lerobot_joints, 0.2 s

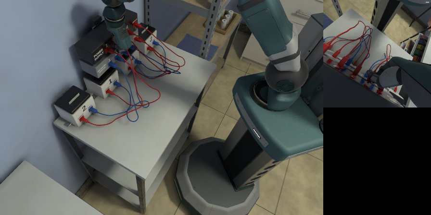R joints 37 35 83 59 -161, 518 -371 241, 36 -51 -78, -43 65 -63, 0, tips 44 55 113, 20 48 121, 6 40 64. Torso joints 714. Base. Camera 575 334 841, -20 -53 -82, -96 29 5
{"j1.pos": 36.6, "j2.pos": 35.5, "j3.pos": 83.4, "j4.pos": 59.3, "j5.pos": -160.8, "grip.pos": 0, "thumb_x.pos": 44.0, "thumb_y.pos": 54.7, "thumb_z.pos": 113.0, "index_x.pos": 20.2, "index_y.pos": 47.7, "index_z.pos": 120.8, "middle_x.pos": 5.6, "middle_y.pos": 40.0, "middle_z.pos": 63.9, "t1.pos": 714.2, "forward.pos": 0.0, "left.pos": 0.0, "turn_left.pos": 0.0}

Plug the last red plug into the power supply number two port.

{"j1.pos": 36.8, "j2.pos": 37.3, "j3.pos": 80.7, "j4.pos": 60.0, "j5.pos": -161.1, "grip.pos": 0, "thumb_x.pos": 26.2, "thumb_y.pos": 55.6, "thumb_z.pos": 115.8, "index_x.pos": 20.1, "index_y.pos": 40.6, "index_z.pos": 117.3, "middle_x.pos": 5.6, "middle_y.pos": 40.0, "middle_z.pos": 63.8, "t1.pos": 714.1, "forward.pos": 0.1, "left.pos": 0.0, "turn_left.pos": 0.0}
